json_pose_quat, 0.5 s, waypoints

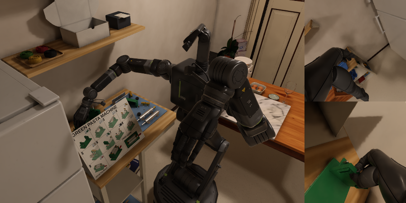R 481 -524 102, 14 -22 -97, 86 51 1, 0, tips 17 43 123, 17 55 124, 4 60 126, -12 59 122, -27 53 109. L 517 321 621, 0 0 -100, -100 0 0, 96, tips 15 12 123, 21 -106 124, 4 -106 125, -13 -107 122, -28 -104 102. Base. Camera 870 550 1090, -55 -58 -61, -72 69 -2
{"right": {"position": [0.481, -0.524, 0.102], "rotation": [0.115, 0.491, 0.861, -0.062], "gripper": 0.000, "thumb": [0.017, 0.043, 0.123], "index": [0.017, 0.055, 0.124], "middle": [0.004, 0.060, 0.126], "ring": [-0.012, 0.059, 0.122], "little": [-0.027, 0.053, 0.109]}, "left": {"position": [0.517, 0.321, 0.621], "rotation": [0.000, 0.707, -0.707, -0.003], "gripper": 0.096, "thumb": [0.015, 0.012, 0.123], "index": [0.021, -0.106, 0.124], "middle": [0.004, -0.106, 0.125], "ring": [-0.013, -0.107, 0.122], "little": [-0.028, -0.104, 0.102]}, "base": [0.000, 0.000, 0.000]}

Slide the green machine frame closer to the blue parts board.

{"right": {"position": [0.475, -0.516, 0.094], "rotation": [0.116, 0.481, 0.867, -0.062], "thumb": [0.020, 0.074, 0.104], "index": [0.019, 0.038, 0.116], "middle": [0.005, 0.047, 0.120], "ring": [-0.012, 0.054, 0.120], "little": [-0.027, 0.054, 0.109]}, "left": {"position": [0.514, 0.323, 0.622]}}
